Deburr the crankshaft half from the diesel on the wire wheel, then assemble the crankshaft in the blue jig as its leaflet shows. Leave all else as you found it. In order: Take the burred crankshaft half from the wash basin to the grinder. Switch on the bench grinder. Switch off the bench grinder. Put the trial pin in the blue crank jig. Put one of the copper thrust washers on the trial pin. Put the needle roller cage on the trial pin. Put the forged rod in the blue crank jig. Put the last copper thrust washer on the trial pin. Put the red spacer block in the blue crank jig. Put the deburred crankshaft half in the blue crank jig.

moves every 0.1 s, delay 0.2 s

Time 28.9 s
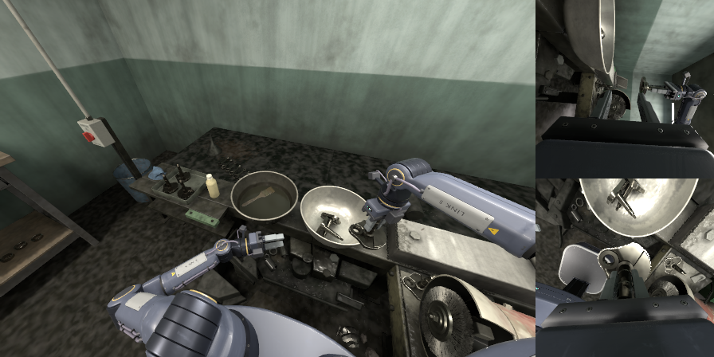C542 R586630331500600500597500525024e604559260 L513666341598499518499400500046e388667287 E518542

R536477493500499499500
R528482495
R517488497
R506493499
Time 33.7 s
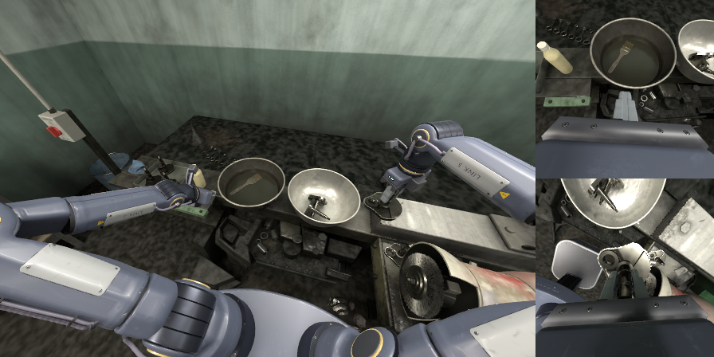C546 R596618339500600500594500534024e601555262 L442645369526574562592500461000e391557278 E510548

hold
hold
hold
hold
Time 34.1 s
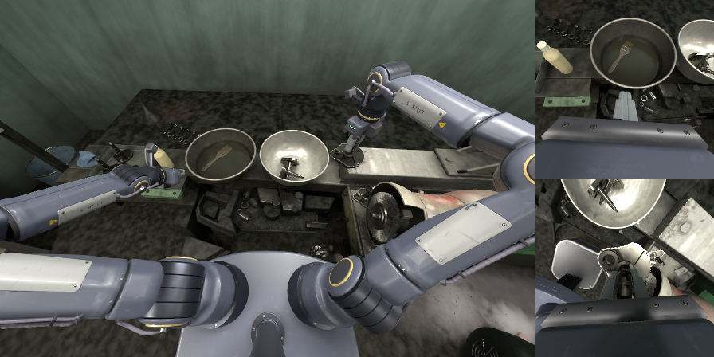C556 R571616357500600500584500554024e594553284 L414643351511574566599500483000e386556251 E500556

hold
hold
B499499500
B498494499
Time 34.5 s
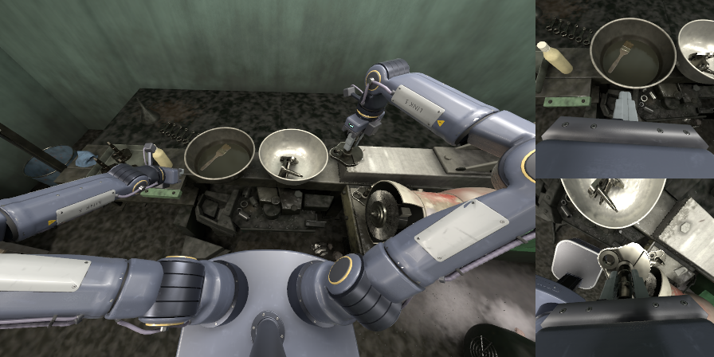C556 R570616357500600500584500555024e594553284 L413643350511574566599500484000e386556250 E500556

B495486498
B491478498
B488470497
B485463496
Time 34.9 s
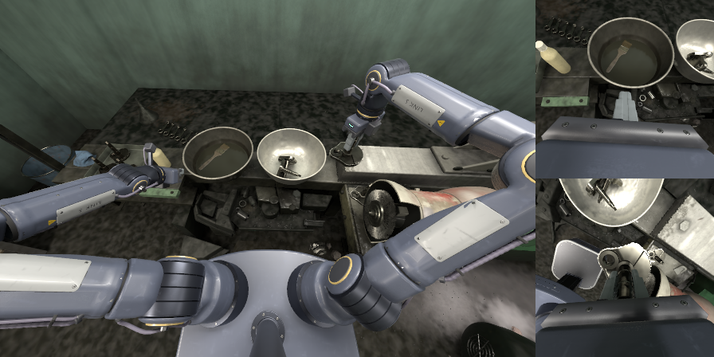C556 R571614360500600500585500553024e592550287 L414640357512574566598500482000e383553257 E500556

B482457495
B479451494
B477446493
B474440493
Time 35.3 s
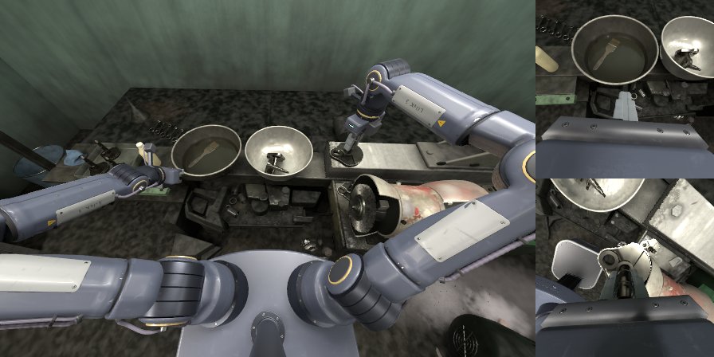C556 R572612358500600500584500554024e593549286 L415639353511574566599500483000e385552253 E500556

L505500506 B474437493
B473433492
L499502501 B473432492
B472431492
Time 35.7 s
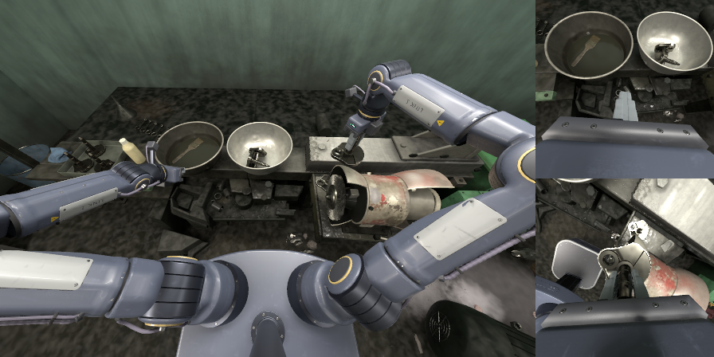C555 R574613367500600500585500552024e596551294 L417639364513574566598500481000e388552267 E500556

B472431492
B471430492
B471431491
B472434492
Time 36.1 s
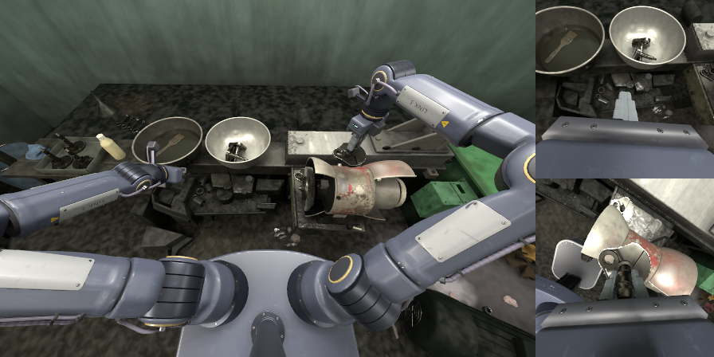C557 R576613357500600500584500554024e601550282 L419640352512574566598500483000e395549252 E500556

B475439493
B476441494
B478447494
B480454494
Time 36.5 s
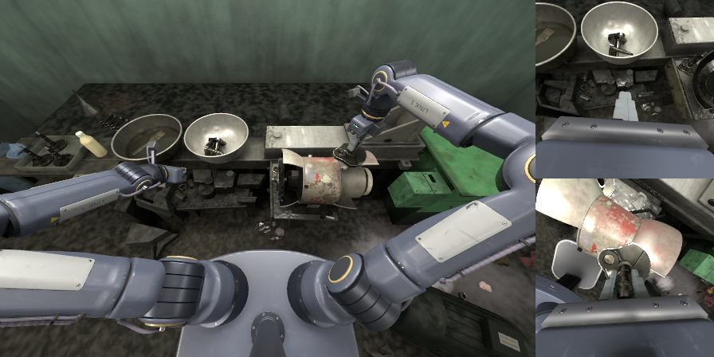C556 R576614359500600500585500553024e597550286 L419640355512574566598500482000e391549257 E500556

B483460495
B487466496
B490473497
B493481498
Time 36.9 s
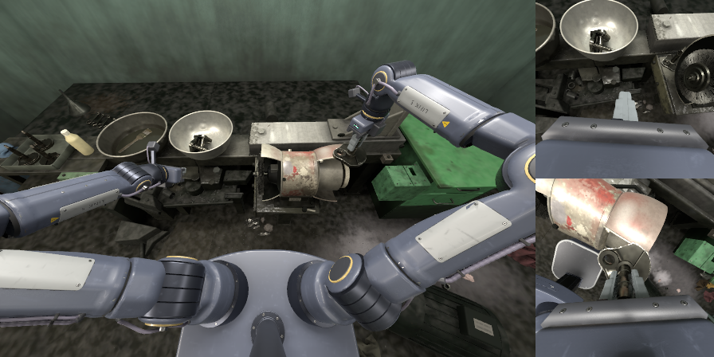C555 R576613361500600500584500555024e599550287 L420639354511574566599500483000e394548256 E500556

B495489499
hold
hold
hold
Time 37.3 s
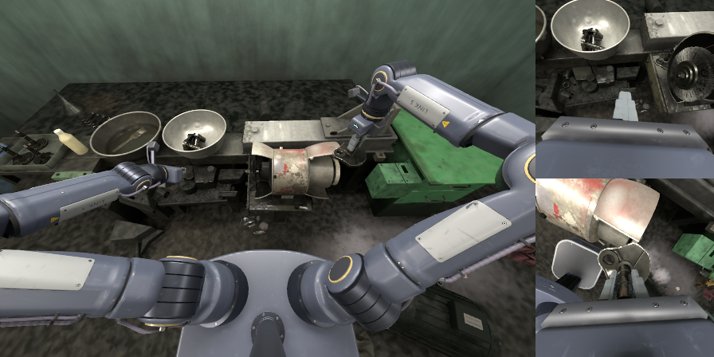C556 R574615359500600500584500554024e598551285 L418641355512574566598500482000e393550256 E500556

hold
hold
hold
hold
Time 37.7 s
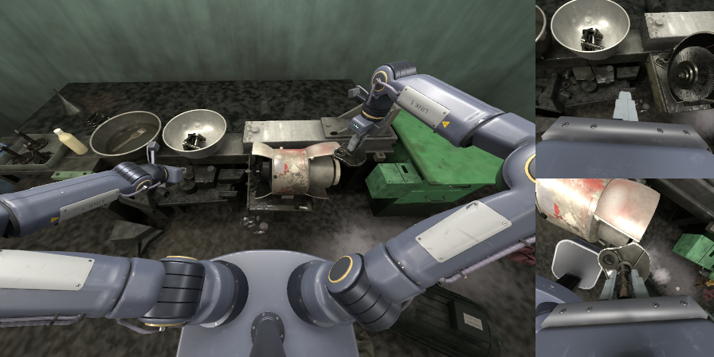C556 R575615359500600500584500554024e599551284 L418641355512574566598500482000e393550256 E500556

hold
hold
hold
L506503497500501500500
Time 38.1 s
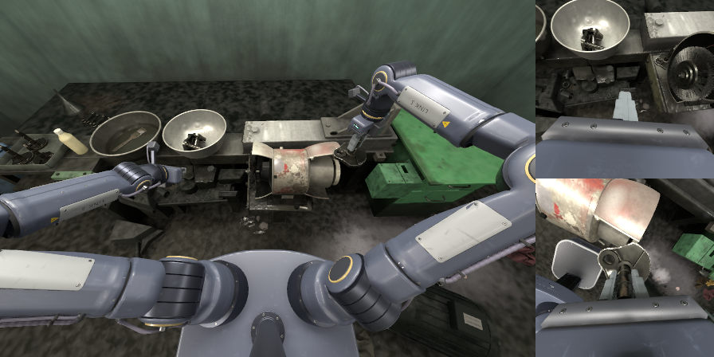C556 R575615359500600500584500554024e599551284 L418641355512574566598500482000e393550256 E500556

L512507496
L515508494500502500500
L521511492500503500500e496504510
L532519488500504500500e466531508
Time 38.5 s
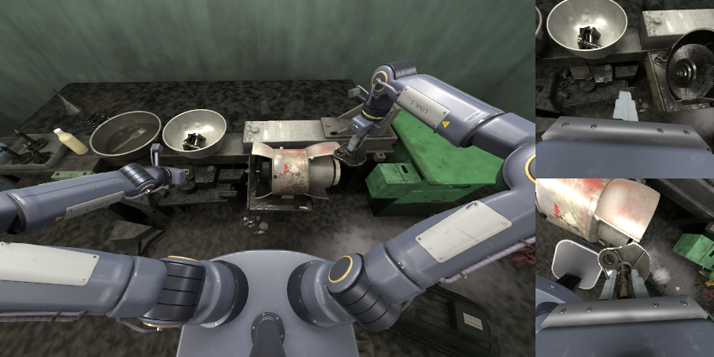C556 R575614359500600500584500554024e599551284 L421643354512574566598500481000e396548258 E500556

L542525486500505500500e449553514
L545525486501505499500e453560524
L547525485501505500500e464559536
L548526485500505500500e475559546
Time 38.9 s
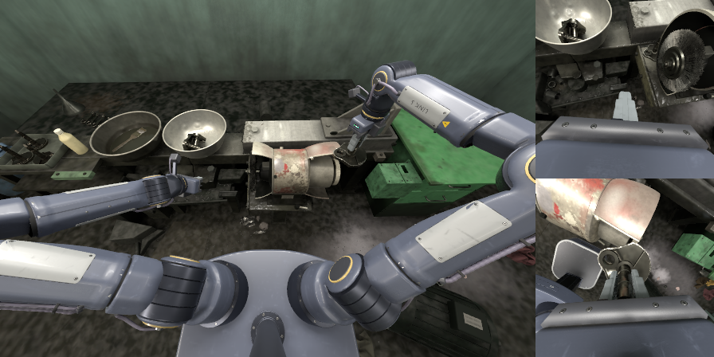C556 R574614359500600500584500554024e599551284 L434651349516575565597500475000e386557262 E500556

L548527484500506500500e486559553
L546527485500506500500e497557556
L546526485500505500500e506557559
L547527485500505500500
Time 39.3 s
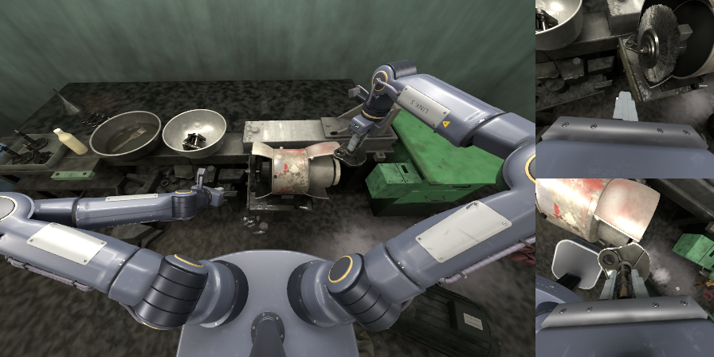C556 R575614359500600500584500554024e599551284 L454662343522574564595500468000e375582280 E500556

L548526486500505500500
L550524489499505500500
L550521493499504500500
L551518496
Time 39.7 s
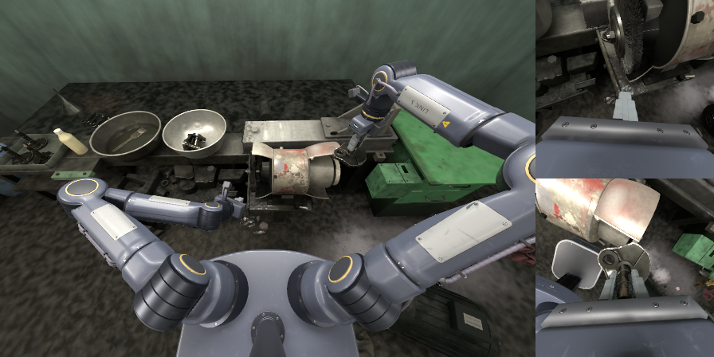C556 R575614359500600500584500554024e599551284 L474673338526574562592500461000e381606304 E500556

L552516498500502500500e557537540
L554513502
L553511505
L554509506
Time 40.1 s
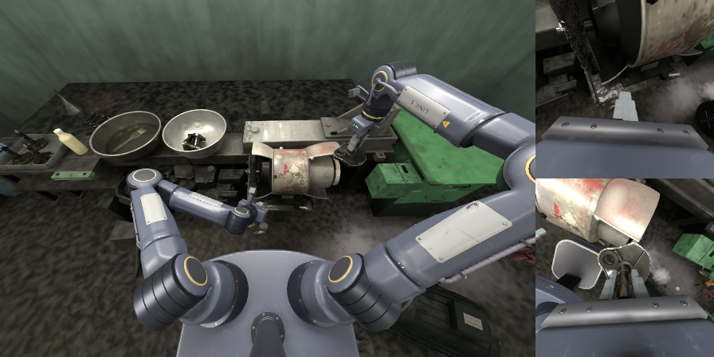C556 R574615359500600500584500554024e599551284 L495681336529574560590500457000e403622324 E500556

L554509506
L553509507
L552509507
L553509507e551513503
